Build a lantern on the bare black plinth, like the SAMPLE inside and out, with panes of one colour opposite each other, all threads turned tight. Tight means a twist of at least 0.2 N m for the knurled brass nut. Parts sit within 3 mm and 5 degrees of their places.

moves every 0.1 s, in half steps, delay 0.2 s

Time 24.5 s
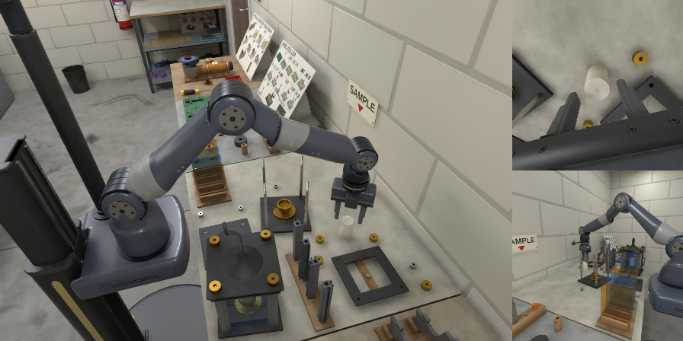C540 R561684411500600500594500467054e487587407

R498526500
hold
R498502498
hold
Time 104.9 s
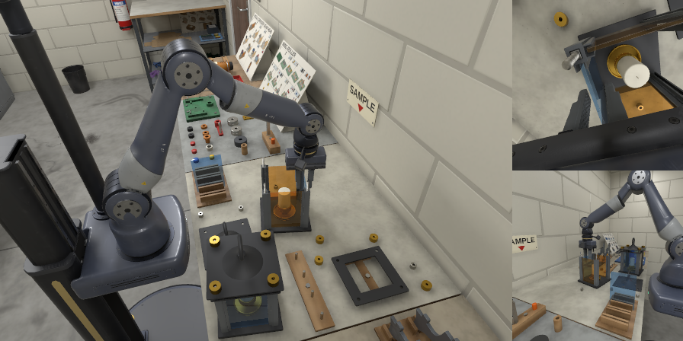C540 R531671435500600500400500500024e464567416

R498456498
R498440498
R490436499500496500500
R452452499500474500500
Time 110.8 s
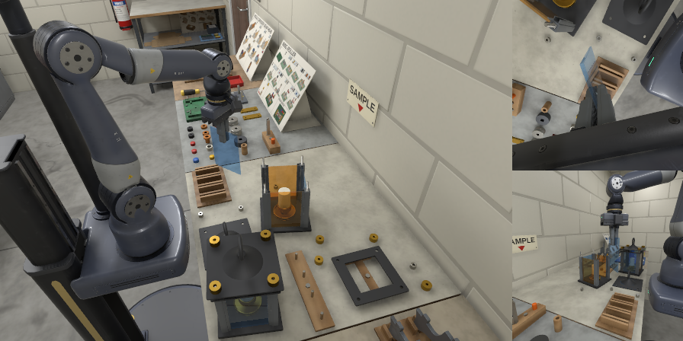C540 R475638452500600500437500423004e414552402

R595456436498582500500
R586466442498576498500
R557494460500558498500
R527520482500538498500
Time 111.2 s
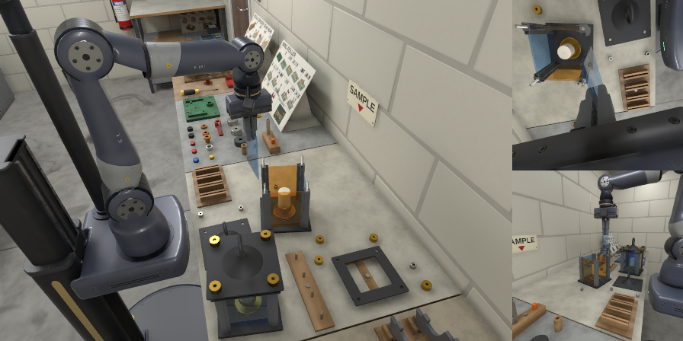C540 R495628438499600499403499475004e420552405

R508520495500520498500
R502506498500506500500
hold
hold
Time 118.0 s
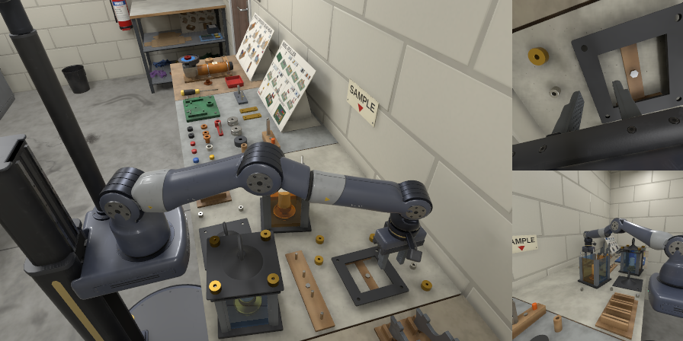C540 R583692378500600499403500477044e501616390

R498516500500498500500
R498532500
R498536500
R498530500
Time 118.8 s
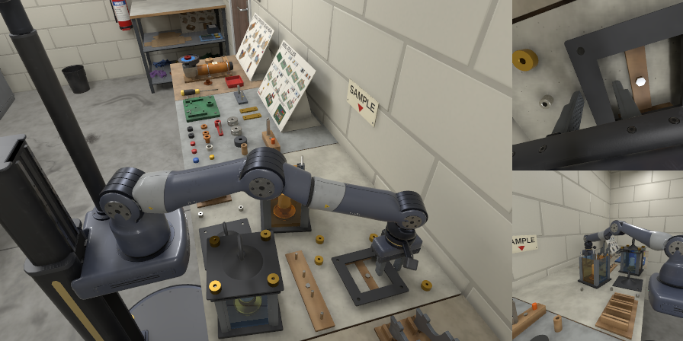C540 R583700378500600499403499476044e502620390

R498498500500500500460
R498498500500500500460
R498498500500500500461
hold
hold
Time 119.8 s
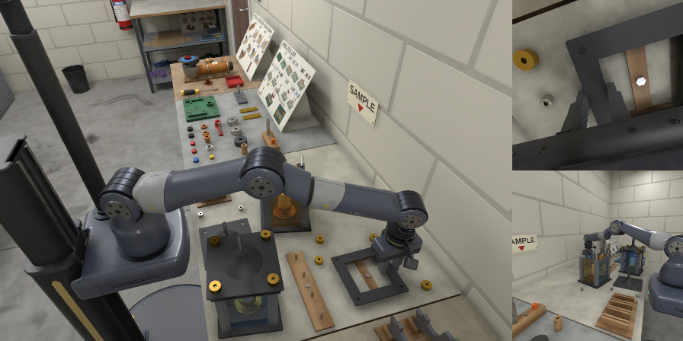C540 R583698379500600499403500476028e502620390

R494380504500478502500
R489378507500474502500
R478382523500470502500
R461396541500466502500
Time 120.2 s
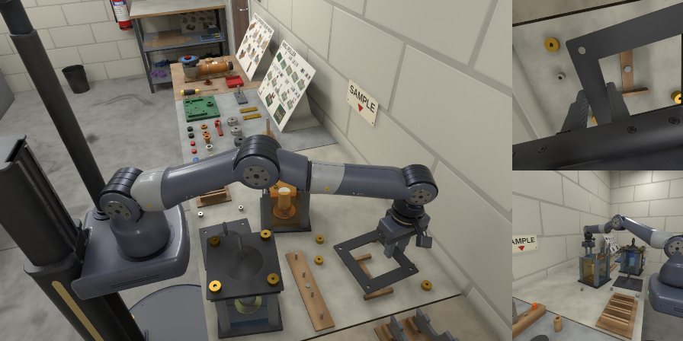C540 R582677379500600500407500462028e499612390

R442416560500464502500
R427440573498464502500
R420460583498464502500
R418470585500466502500
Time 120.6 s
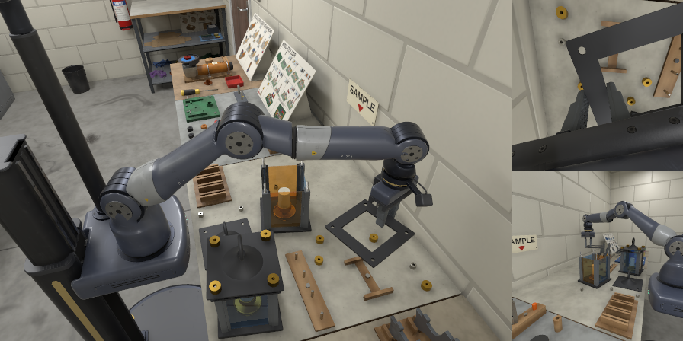C540 R573657389500600500420500439028e491594395

R418472587500466502500
R418474585498466502500
R418474585498466502500
R416472586500466502500
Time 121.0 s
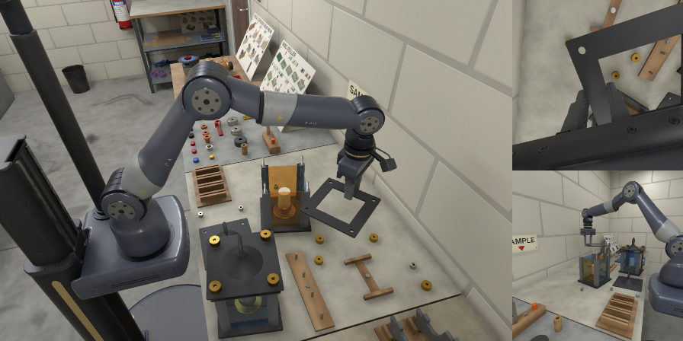C540 R556652408501600500439501421028e476575403

R418472585500468504500
R420474583498468502500
R420474583498466502500
R416474584500464502500
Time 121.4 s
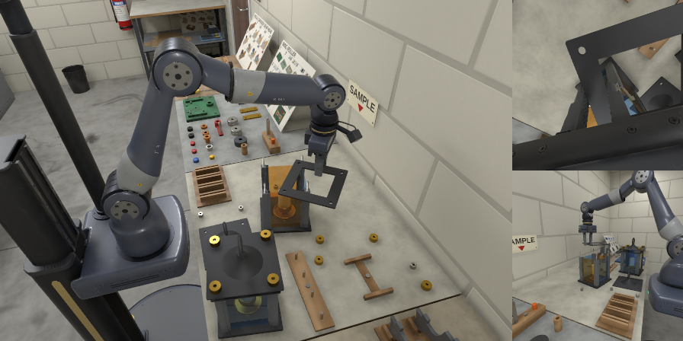C540 R538647427500600500461500408028e461565410

R422486581500466502500
R431506571498466502500
R448524553498470502500
R474536524498480500500
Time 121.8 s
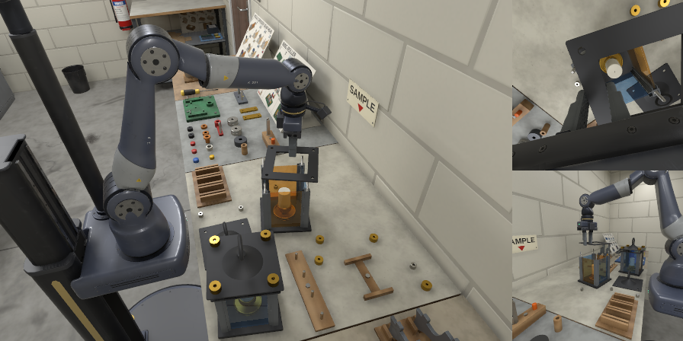C540 R521644445500600500487500401028e448559415

R494528504500490500500
R500512498
hold
R500496498496500500500
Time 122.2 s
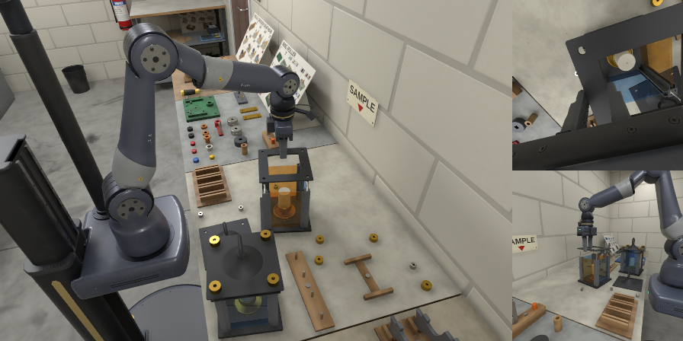C540 R516651450500600501501501400028e447559417

hold
hold
hold
R498494496
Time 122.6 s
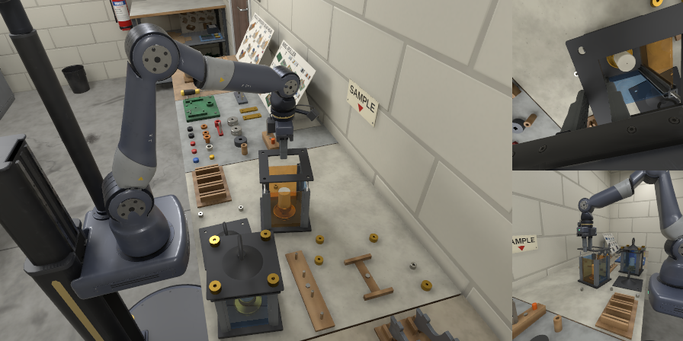C540 R516652450500600500501500400028e447559418

hold
R498496496
R498496496
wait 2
R498508498496500500500
R498518498494500498500
R498520498
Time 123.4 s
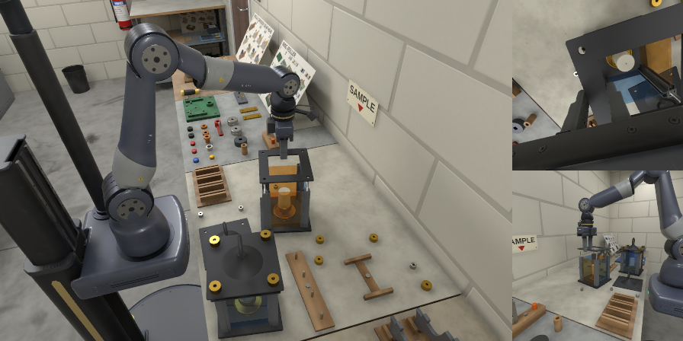C540 R516651450500600500501500400028e447559417

R498512496
hold
R498498498
hold
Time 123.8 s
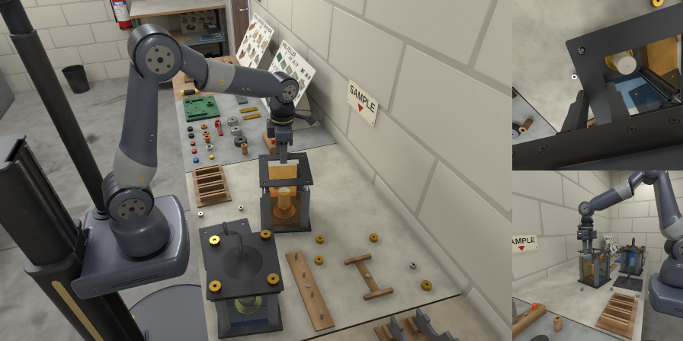C540 R516656450501600498501498400028e448560418

hold
R498510496
R498522496
R498524498
R498516498
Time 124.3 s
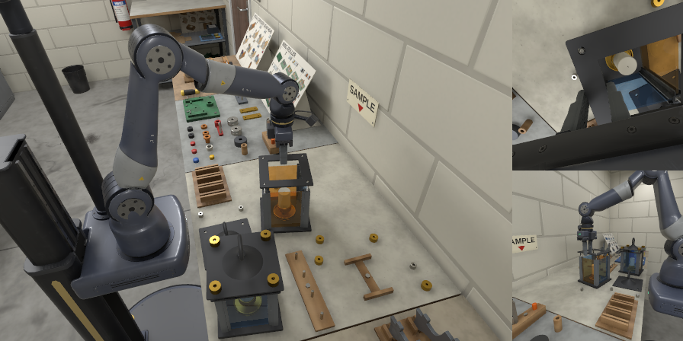C540 R516657450501600498501498400028e449560419

R498512498
R498510498
hold
hold
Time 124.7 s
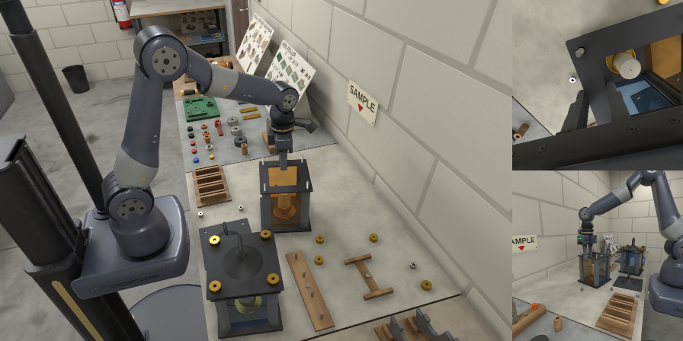C540 R516662450501600498501498400028e451561420

R498502498500500500510
hold
hold
hold
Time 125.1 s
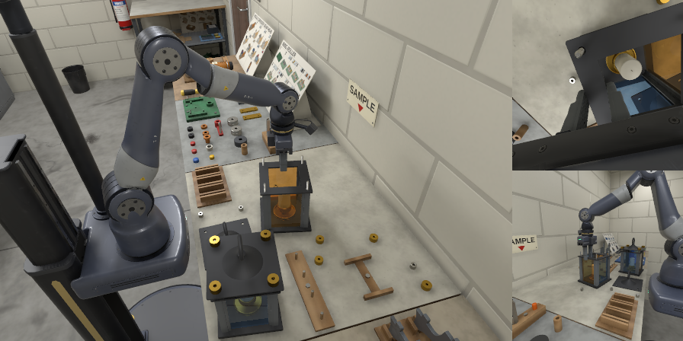C540 R516663450501600498501498400031e451561420

R500494498
R500476498
R496454498500496500500
R476436494500490500500
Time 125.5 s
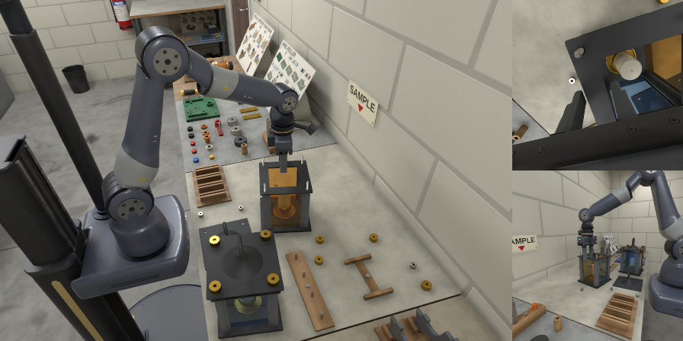C540 R516663450501600498501498400038e451561420

R451434489500484500500
R419456482500478500500
R395482477502474502500
R387508474502474502500
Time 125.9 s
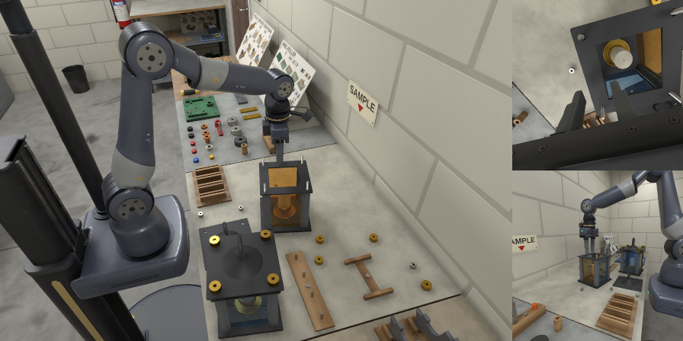C540 R511651449501600498508498400038e443557416

R391528477500472502500
R413560482500472502500
R441590488500476502500
R470608492500480502500
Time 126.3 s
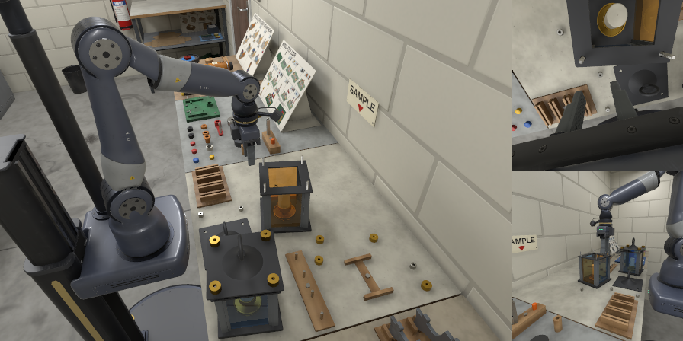C540 R488652444501600499528499404038e425552408

R492612497502482500500
R498612498502486500500
R498604498500488500500
R500580498500490500500
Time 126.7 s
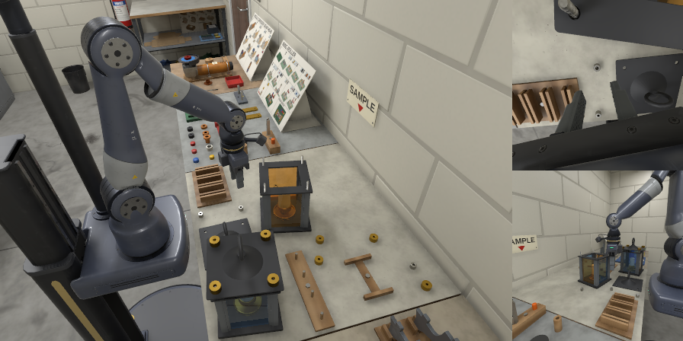C540 R480672442500600499542499409038e433554413

R500552498502492500500
R498524498
hold
hold
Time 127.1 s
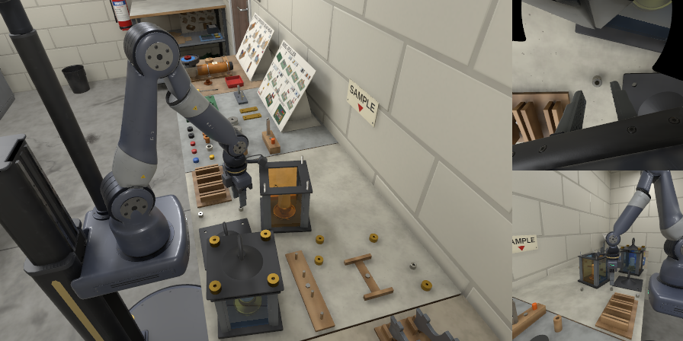C540 R480693443500600499550500414038e447560422

hold
hold
hold
R502500500
hold
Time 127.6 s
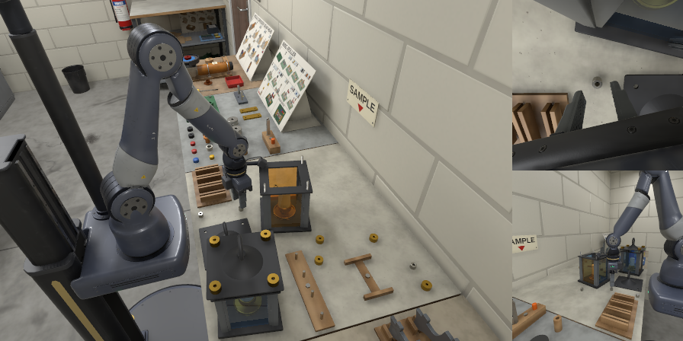C540 R480693443500600500551500414038e448560422

hold
hold
R498516498500500500494
R498532498
R500536500
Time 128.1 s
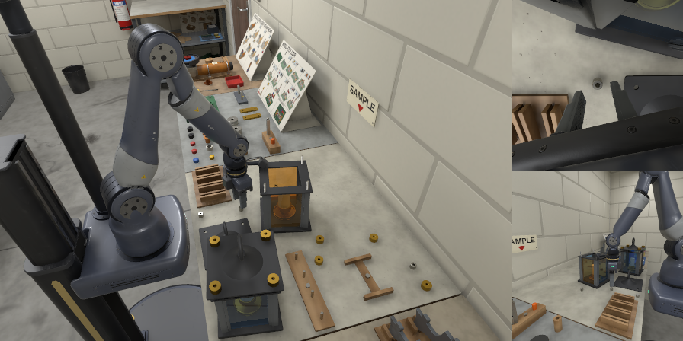C540 R481694443500600500551500414038e448560423

R500530500
R500518498
hold
hold
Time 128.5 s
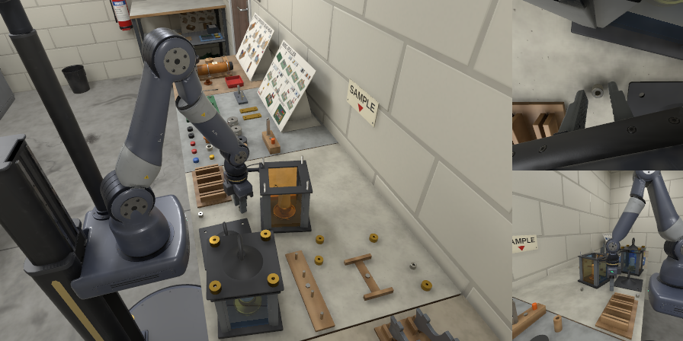C540 R480701443500600500551500414032e454564426

hold
R498498500500500500468
hold
R500500498
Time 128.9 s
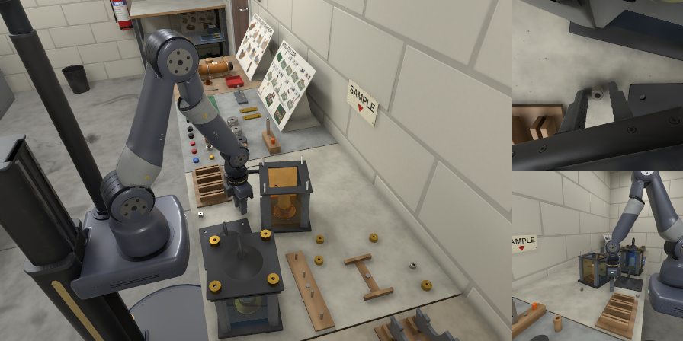C540 R481701443500600500551500414032e455565427

R500500498
hold
hold
R500486498
R500464498500502500500
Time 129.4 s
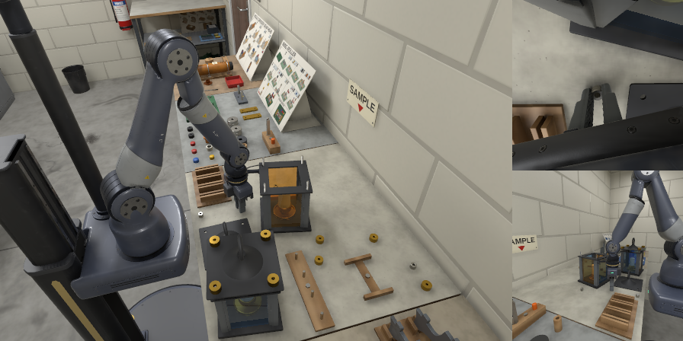C540 R480701443500600500551500414015e455565427

R498436500500506500500
R500406500500510500500
R502388496500512500500
R507386490500514500500
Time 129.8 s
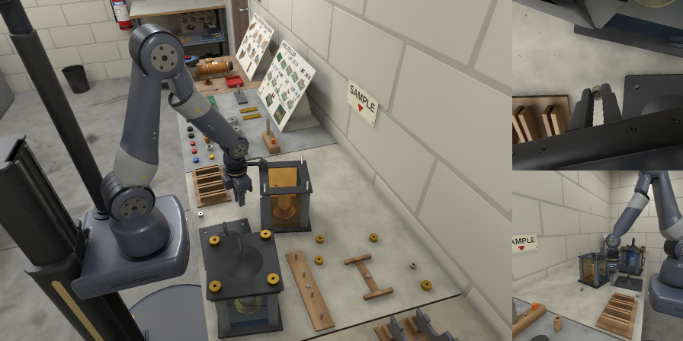C540 R480691443500600500548500412015e448561423

R517388481500514500500
R530394466500516500500
R543408451500518502500
R556420438498518502500
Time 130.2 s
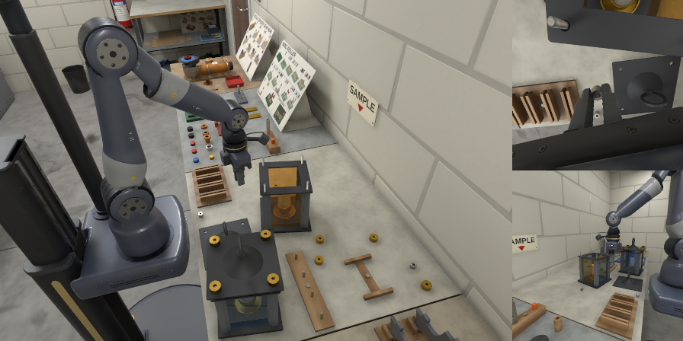C540 R483667440500600500539500408015e429553410

R565432430498518500500
R567442428498518500500
R552466441500516500500
R533502462500512500500
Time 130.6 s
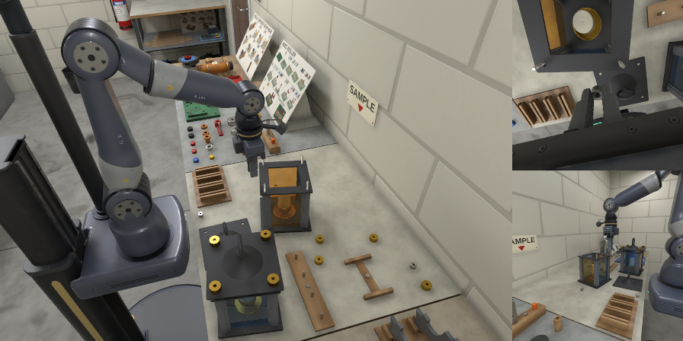C540 R495650427500600500525500403015e424552405

R515518483498506500500
R504512494
hold
hold
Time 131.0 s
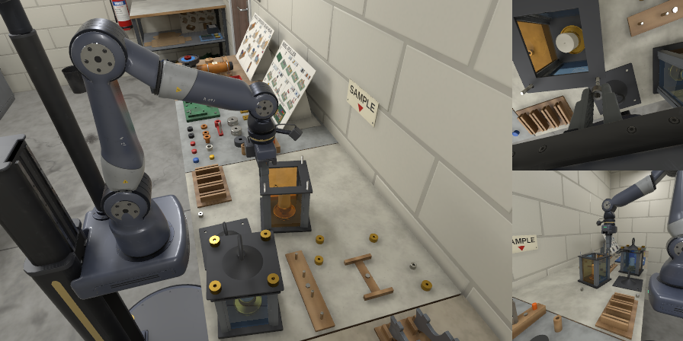C540 R501649420499600499518500402015e428553405

hold
R500512498
R500522498
R502522498
R500516498
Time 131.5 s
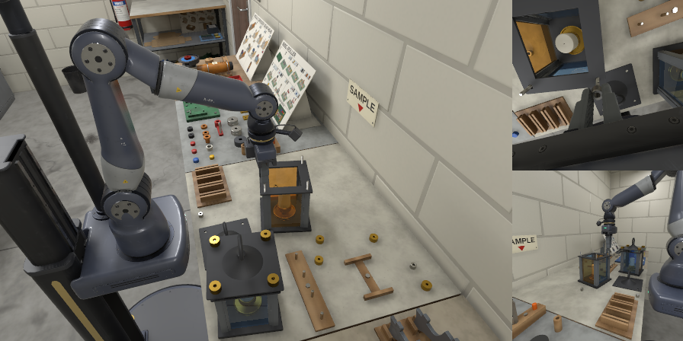C540 R501650420500600499518499402015e429553405

R498510500
R500504500
hold
hold
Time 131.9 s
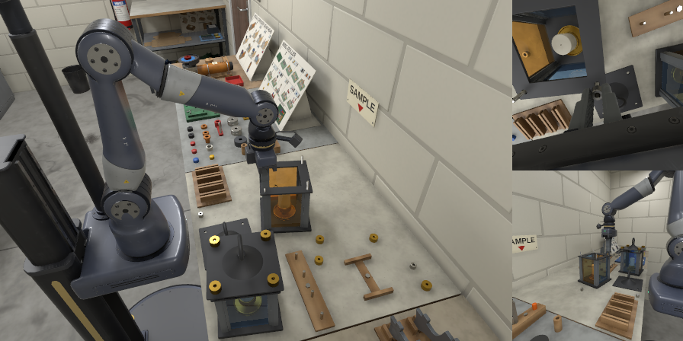C540 R501654420499600499518500402015e431553405

R500514498
R500528498
R500528500
R500520500
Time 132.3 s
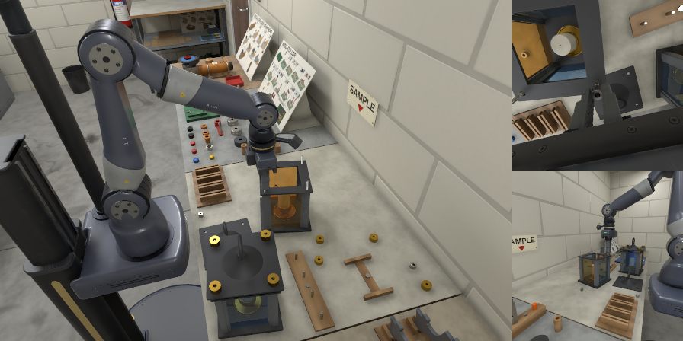C540 R501656420499600499518500402015e432553406

R500510498
hold
hold
R500502498500502500517
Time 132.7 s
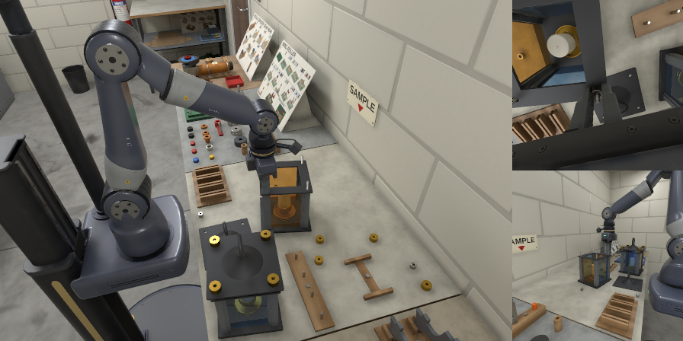C540 R501660420500600500518500402015e434554406

hold
R500502498500500500500
R498500500
hold
hold
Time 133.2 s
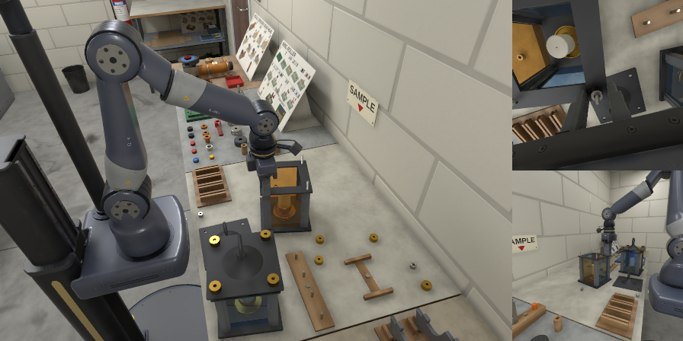C540 R501660420500600500518500402032e434554406

R500486498
R500464498
R490454503500496500500
R469456508500490500500
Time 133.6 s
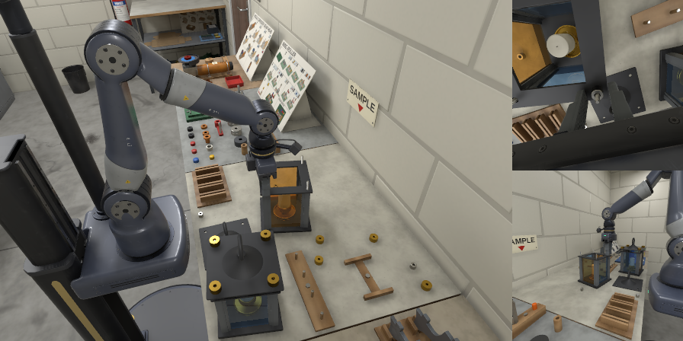C540 R501659420500600499518500402032e434554406

R443480516500478500500
R412516526500466500500
R391542535500460500500
R387548534500460500500
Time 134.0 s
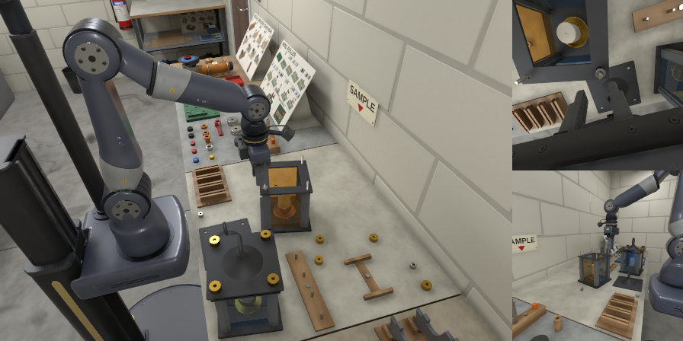C540 R495651422500600499526499403032e424552404

R390546533502460500500
R389548535502458502500
R396558533500462502500
R408574530500466500500
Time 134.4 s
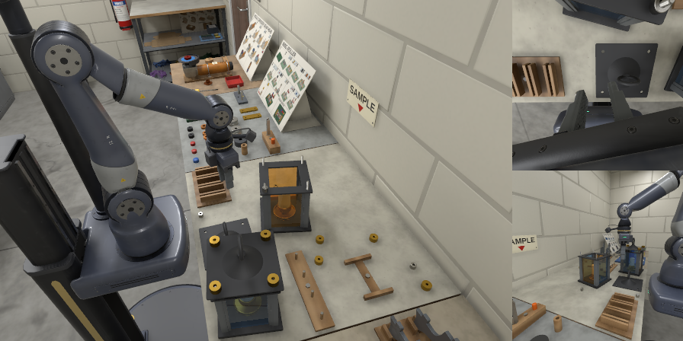C540 R471661429501600499554499416032e411552400

R424592523502472502500
R449604515502480502500
R475594508
R490574503502496500500
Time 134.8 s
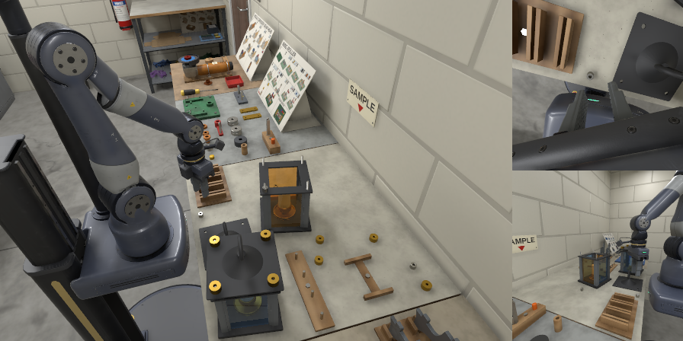C540 R451677436501600499574499433032e414552402

R498542500
R500516498
R500504498
hold
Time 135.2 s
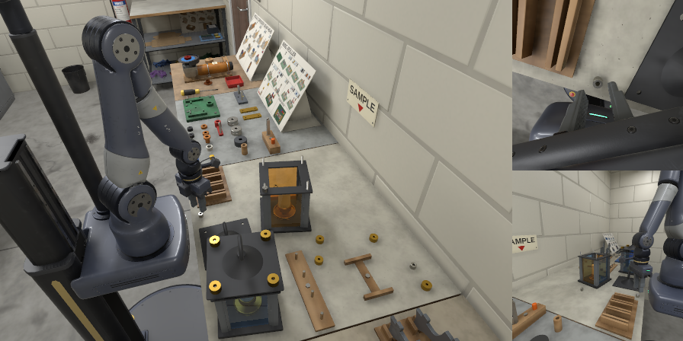C540 R447693437500600500578499437032e430554419

hold
hold
R500516500
R500532500
R500536498
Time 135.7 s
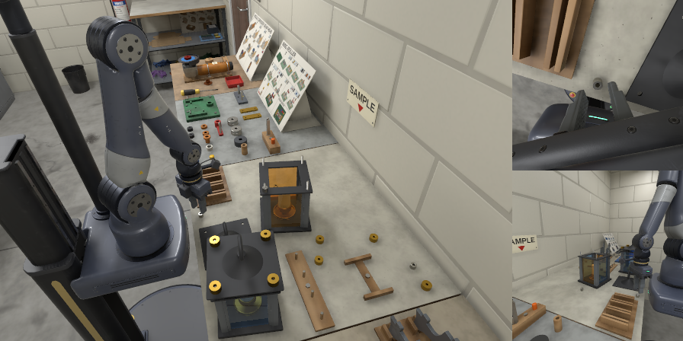C540 R447694437500600500577500437032e431555419

R500530498
R500518498
hold
hold
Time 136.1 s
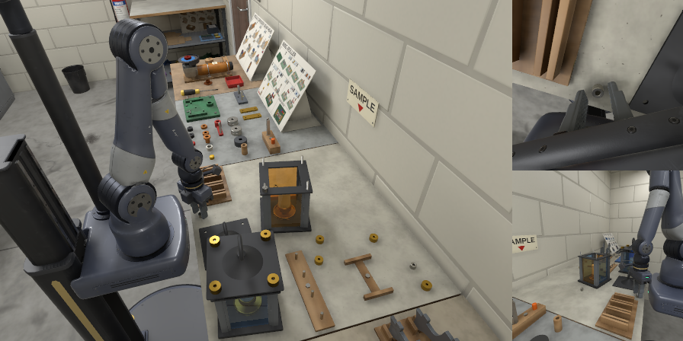C540 R447701437500600500577500437032e439559428

hold
R500500498500500500468
hold
hold
